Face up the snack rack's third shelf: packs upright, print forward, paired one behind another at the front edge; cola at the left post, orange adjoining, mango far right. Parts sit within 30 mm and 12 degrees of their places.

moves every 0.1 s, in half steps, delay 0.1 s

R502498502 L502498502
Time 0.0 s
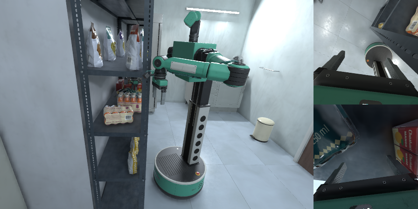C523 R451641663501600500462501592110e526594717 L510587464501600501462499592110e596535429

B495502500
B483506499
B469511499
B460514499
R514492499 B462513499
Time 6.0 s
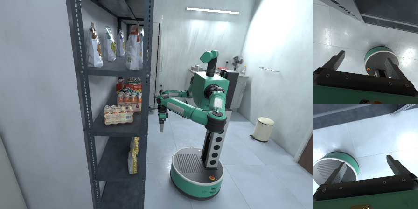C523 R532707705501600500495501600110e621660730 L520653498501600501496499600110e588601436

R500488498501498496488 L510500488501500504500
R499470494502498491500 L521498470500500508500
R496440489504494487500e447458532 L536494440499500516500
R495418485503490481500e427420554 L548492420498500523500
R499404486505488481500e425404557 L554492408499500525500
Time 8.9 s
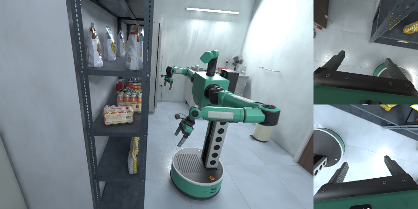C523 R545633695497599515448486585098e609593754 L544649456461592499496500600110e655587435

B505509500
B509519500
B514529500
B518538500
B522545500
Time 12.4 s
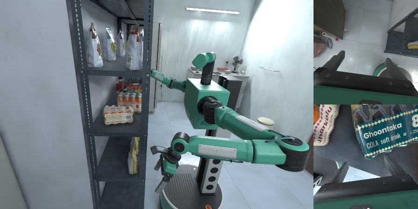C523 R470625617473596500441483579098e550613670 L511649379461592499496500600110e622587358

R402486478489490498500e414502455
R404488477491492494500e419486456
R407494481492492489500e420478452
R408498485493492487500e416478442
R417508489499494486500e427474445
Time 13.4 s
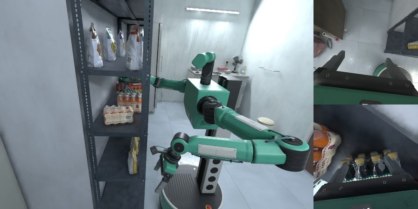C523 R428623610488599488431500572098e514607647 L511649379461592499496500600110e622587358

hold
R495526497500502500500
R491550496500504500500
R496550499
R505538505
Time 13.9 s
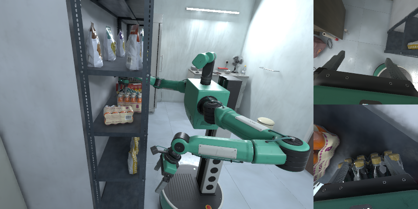C523 R427629610487599488432500573098e514609647 L511649379461592499496500600110e622587358

R512526510
R514516512
R510508508
R507508505500502498468
hold
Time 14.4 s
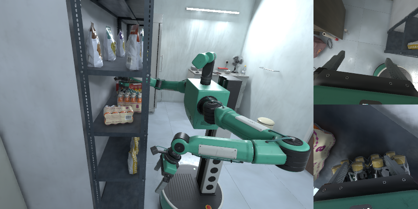C523 R428635611486598488431499573098e517612649 L511649379461592499496500600110e622587358

hold
hold
R509502502498502498500
R511488506491502506500
R516474511484502513500
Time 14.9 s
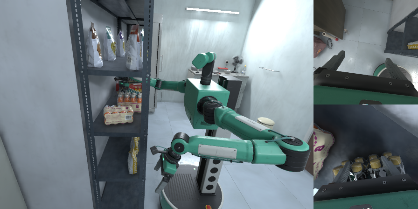C523 R428635611486598489431499573082e517612650 L511650379461592499496500600110e622587358

R520456519479502518500
R524448520477502521500
R524448522475502521500
R524452520478500522500
R526456520478500522500
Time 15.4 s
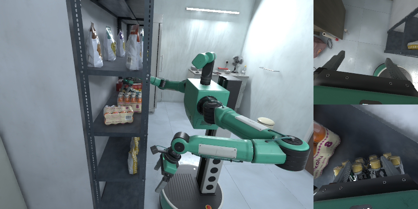C523 R432627615469591472432499573081e530613659 L511649379461592499496500600110e622587358

R526458522478500522500
R527458523478500522500
R529460523478500524500
R531462523478500524500
R533464526478500524500
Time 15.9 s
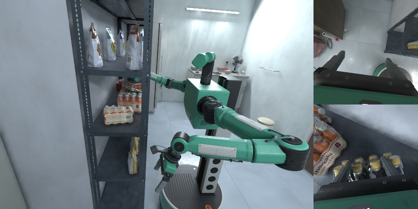C523 R438619621451575455432500573081e548612669 L511649379461592499496500600110e622587358

R538466531482500522500
R545470536483500519500
R556474547487500517500
R565482553490502514500e600366512
R570492558492502512500e593376499
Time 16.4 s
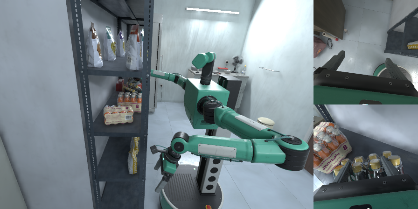C523 R449612631439554441431501572081e573597677 L511649379461592499496500600110e622587358

R570500560492502512500e584418492
R563506553494502511500e566470494
R553508543496502509500e552498496
R540506529495500507500e534508498
R526502518497500507516e522514500
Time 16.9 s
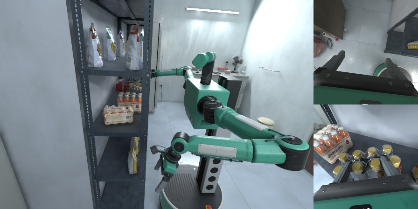C523 R465614646434543439432500574080e594579676 L511649379461592498496500600110e622587358

R516498507e510512500
R508500499500498500500e502512502
R502506498
hold
hold
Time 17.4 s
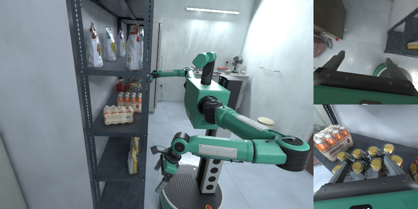C523 R468615648433540438432499573096e597581676 L511649379461592499496500600110e622587358

hold
hold
hold
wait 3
R502496498
hold
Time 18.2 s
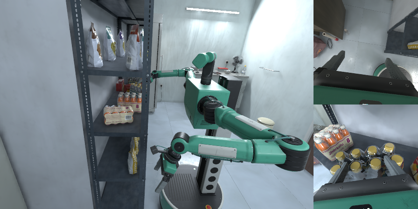C523 R468615648433540438432500573096e597581676 L511649379461592499496500600110e622587358

hold
hold
R502484498500500500514
R502470489499502496500e500506500
R498464458501502486500e492504501
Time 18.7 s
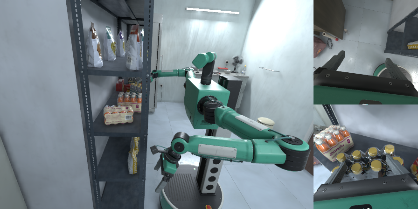C523 R468613648433541438432500573110e597581676 L511649379461592499496500600110e622587358

R494464424503504475500
R496474403506506468500
R505484395508508466500
R515492395508508466500
R524502400508510466500
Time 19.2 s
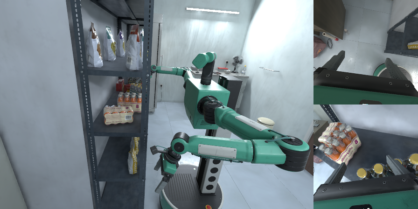C523 R468607625443560444438514577110e590582677 L511649379461592499496500600110e622587358

R527516407508512466500
R531524413508514468500
R531530425509516472500
R527530440510514478500
R518518464506508487500
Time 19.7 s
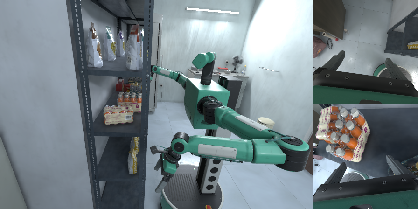C523 R475613601458579456453522586110e573596677 L511649379461592499496500600110e622587358

hold
hold
hold
hold
hold
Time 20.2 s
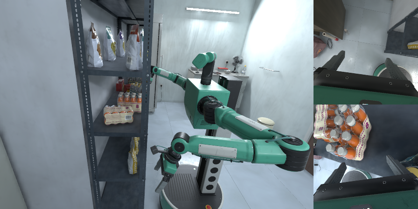C523 R476614599460582459456523587110e567600676 L511649379461592499496500600110e622587358

R512510477502506491500
R523522451507514480500
R526530432508518476500
R529532425509518474500
R541524427509520474500
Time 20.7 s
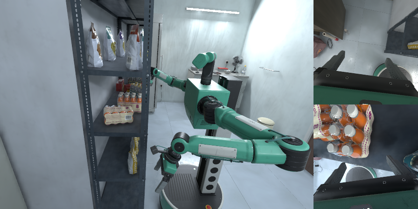C523 R481620587468589466469524592110e554608672 L511649379461592499496500600110e622587358

R548510430507522474500
R531500437509520474500e402510445
R502498447513520473500e402484443
R460502463516516477500e415458449
R426504475517510481500e426444451
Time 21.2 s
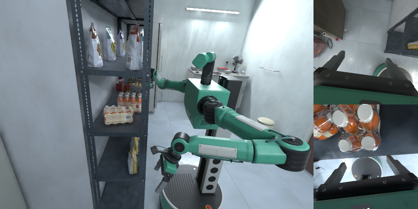C523 R486622570486597481493518598110e528612658 L511649379461592499496500600110e622587358

R408506487517506485500e436436453
R404508496516504489500e447432455
R411510500515502491500e456442459
R421514503511500494500e460464461
R448520504507500497500e474490472
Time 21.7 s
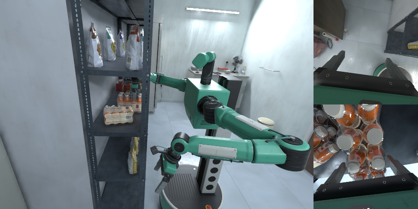C523 R461625567499600498499502600110e511596645 L511650379461592499496500600110e622586358

R474526503
R493528503
R500522502
R502514502
hold
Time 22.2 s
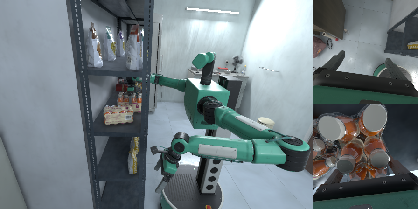C523 R456631568500600500499500600110e508596642 L511649379461592499496500600110e622587358

hold
R502498502500500500468
hold
R502498500
hold
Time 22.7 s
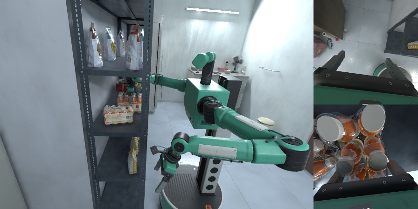C523 R456632568500600500500500600098e508597642 L511649379461592499496500600110e622587358

R502496500500500500490
R502488500500498500490
R502480500500498500490
R502474500500500500490
R504468499
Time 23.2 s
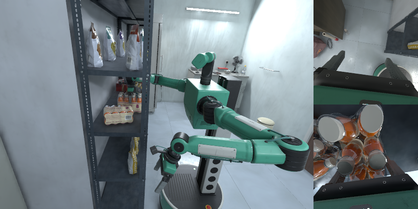C523 R455631568501600500499500600094e508596642 L510649379462592499496500600110e622587358

hold
hold
R502482502498500502500
hold
R501482506500502502500
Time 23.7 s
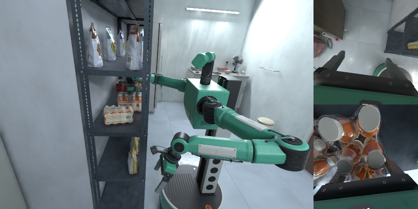C523 R455630568501600500499500600094e508596642 L511649379461592499496500600110e622587358

R493482528500512502500
R482484554500524500500
R474472576500532500500
R469472585500536502500
R469478585499536504500e526492528
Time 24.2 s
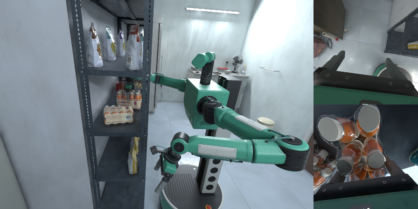C523 R450628581501600500519499598094e511595645 L511649379461592499496500600110e622587358

R471486585498536502500e525494524
R471484587500538500500e520494519
R471484585500538500500e513496514
R471484583500536502500e512496510
R471482585500536502500e510496508
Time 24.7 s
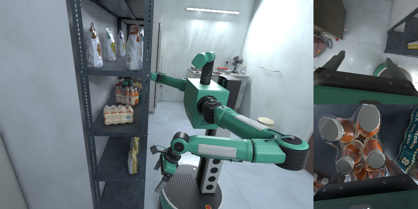C523 R441628604501600499552500585094e518595652 L511649379461592499496500600110e622587358

R473482584500536502500e507492505
R473482582500536502500e502490502
R472482580500536502500e495492497
R474482576500534502500e493488493
R482488558502526502500e495494495
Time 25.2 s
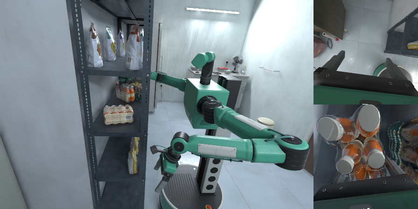C523 R432628628500600499578500562094e520594654 L511649379461592498496500600110e622587358

R491492536502516502500e493500493
R496500513500508500500e497504494
R500518500500502500516e495504497
R503512495
hold
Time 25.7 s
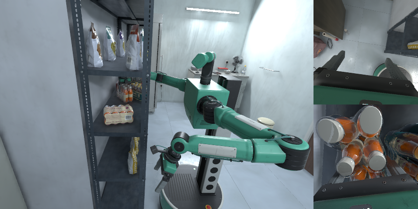C523 R430632635500600499585501553108e520594654 L511649379461592499496500600110e622587358

hold
hold
hold
hold
hold
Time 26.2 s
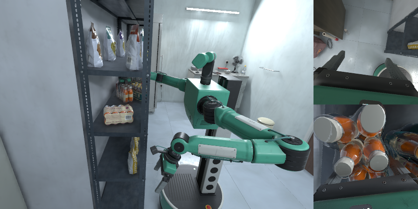C523 R430632635500600500585500553110e520595654 L511649379461592499496500600110e622587358

hold
R502484502
R502470500500500502500
R502462498504496511500
R502460498510492521500
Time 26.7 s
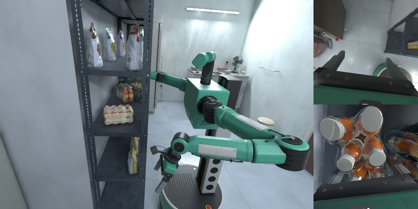C523 R430628635499600500584501554110e519594653 L511649379461592499496500600110e622587358

R502468498513488526500
R503480495513486528500
R505484493512484530500
R508482490512482530500
R512480488511480528500
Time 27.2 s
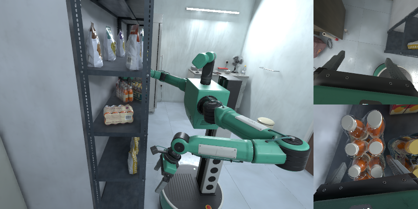C523 R430622633472596510575515565110e528593660 L511649379461592499496500600110e622587358

R515478483509480529500
R519478480507480527500
R524476477507476527500
R530474474505474526500
R535474471502474524500
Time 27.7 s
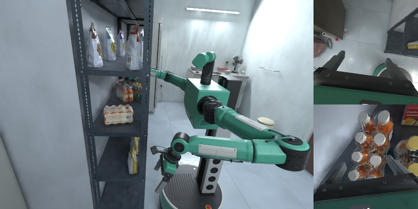C523 R435616628446584509554526580110e541594668 L511649379461592499496500600110e622587358

R540474466500472522500
R548474465500470520488
R554474463497468519500
R560474460495468515500
R566476459494468513500
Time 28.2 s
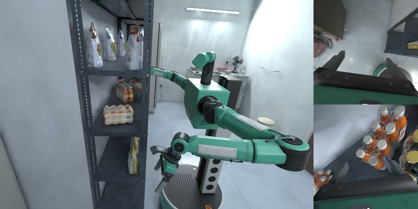C523 R447609618430571491524534591098e557594674 L511649379461592499496500600110e622587358

R568478461492468514500
R574480462492466512500
R580482463492464510500
R585484464491464508500
R587486465491466506500e580498503
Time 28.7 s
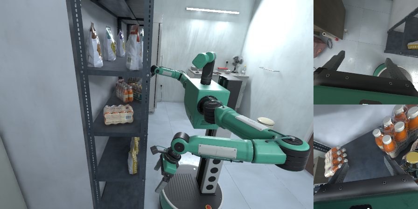C523 R467604607430562464490541591098e578592677 L511649379461592499496500600110e622587358

R594490468489466504500e583504499
R598492471489464504500e586506492
R605494474491464504500e590508489
R608498478492464501500e585514484
R599500484494468499500e576518484
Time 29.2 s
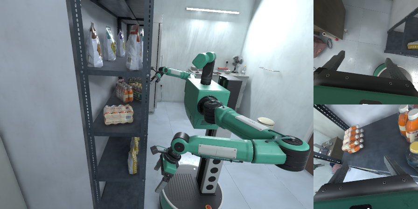C523 R494602599443554439461547579098e602593676 L511649379461592499496500600110e622587358

R585502488494472499500
R552500494496482499500
R518500499
hold
hold
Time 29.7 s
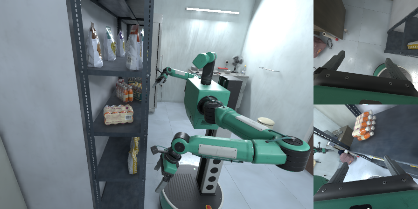C523 R508602596454552428448550569098e616596673 L511649379461592499496500600110e622587358

hold
hold
R502500502
R503500504
hold
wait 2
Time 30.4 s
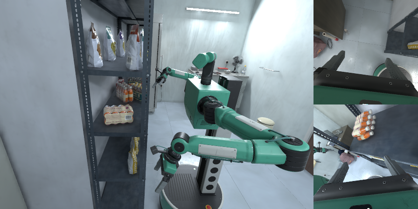C523 R508602597454552428449550569098e616597673 L511649379461592499496500600110e622587358

B497504500
B490514500
B481526500
B475534500
B474535500
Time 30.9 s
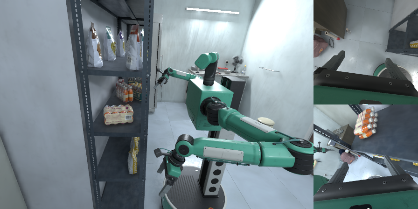C523 R513603590454552428449551569098e620597667 L516649372462592498496500600110e626587352

B479527500
B489514500
hold
hold
hold
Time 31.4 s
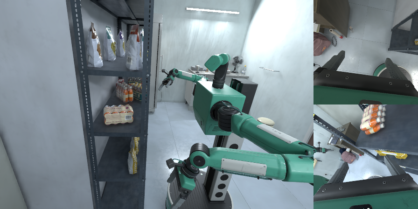C523 R522602580454552428449550569098e630597656 L525649362461592499496500600110e635587341

hold
hold
hold
hold
hold
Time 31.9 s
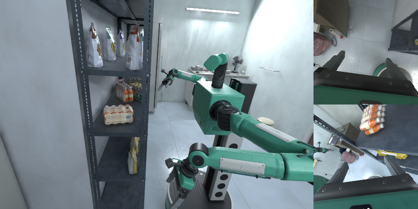C523 R522602580454552428449550569098e629597656 L524649362461592499496500600110e635587341

hold
R472508491499490504500
R442516482498478511500
R419522479496470513500
R410522478496468513500
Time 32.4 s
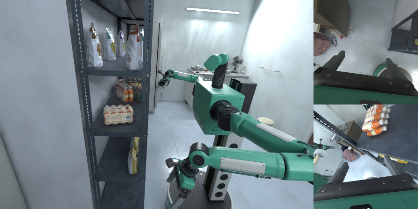C523 R513605578460549422439548562098e620596659 L525649362461592499496500600110e635587341

R410520476497468515500
R410516474497468515500
R409514472497468515500
R407512471497468515500
R409510470499470516500
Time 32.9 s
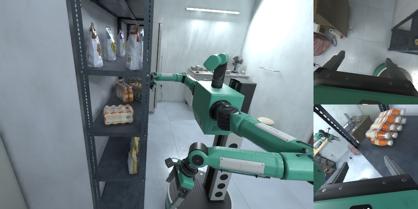C523 R487610571481541411416540537098e585594660 L524649362461592499496500600110e635587341

R409508470499470516500e375496462 Le500500500
R409506468499470514500
R411504468501470516500
R410506464501470516500e375530428 Le496500499
R410506464501470516500e378550415
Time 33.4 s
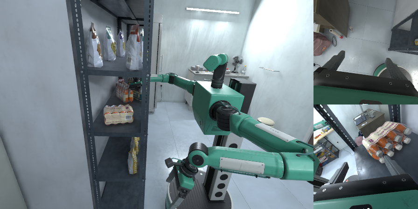C523 R461612562502539408404527509098e550594649 L524649362461592499496500600110e635587341

R410514464501470516500e382550400
R412520464499470516500e389540386
R420530464495470517500
R431540468491474518500
R445548476487478519500
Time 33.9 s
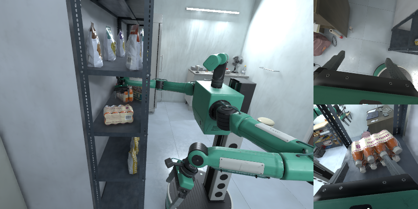C523 R437619552523538411403511480098e519605621 L524649362461592499496500600110e636587341

R463550485487484517500
R482534493494492509500
R496510501499498504500
hold
hold
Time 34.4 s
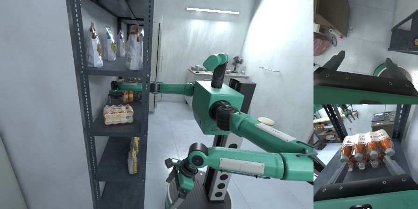C523 R429627549529534411405500469098e507607600 L524649362461592499496500600110e636587341

hold
R502498502
R506506491
R513520471
R515528463500498500500
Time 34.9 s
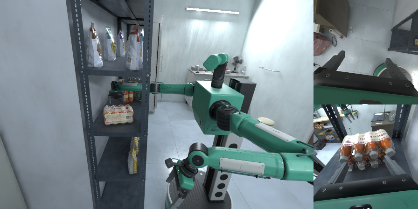C523 R430628547528535411405500470098e507608601 L524649362461592499496500600110e636587341

R515524463
R512514467
R511506473
R510502480e498500500
R511500482
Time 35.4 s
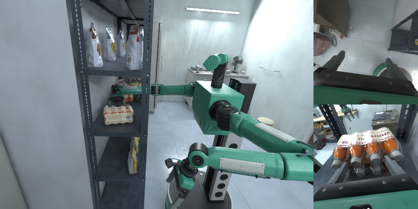C523 R433633538529535411405500469098e509613602 L524649362461592499496500600110e636587341

R508500488
hold
hold
R505498495500498500468
hold
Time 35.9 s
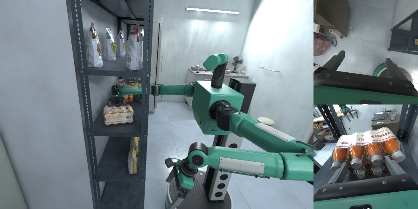C523 R433634536529535411405500469097e509613603 L524649362461592499496500600110e636587341

hold
hold
R505492495
R506472491502498502500
R510448486507498503500
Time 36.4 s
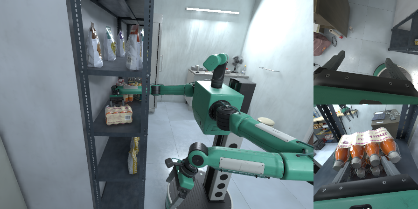C523 R433634536529535411405500469082e509613603 L524649362461592499496500600110e636587341

R510432486515498505500
R507430495522500508500
R507432497524500510500e492438500
R509434494524500510500e491436496
R515440471525498512500e492444487
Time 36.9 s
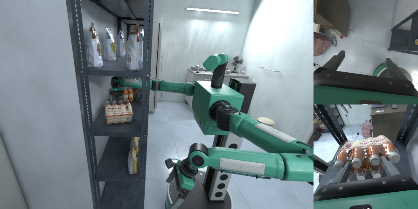C523 R435620531527555421405501469081e509602605 L524649362461592499496500600110e636587341

R522448445524500510500e490452479
R527460426520500508500e487464474 Le494498499
R530470419513498506500e486474468 Le494500499
R533482416511498506500e482482461
R533492416511498506500e487484462
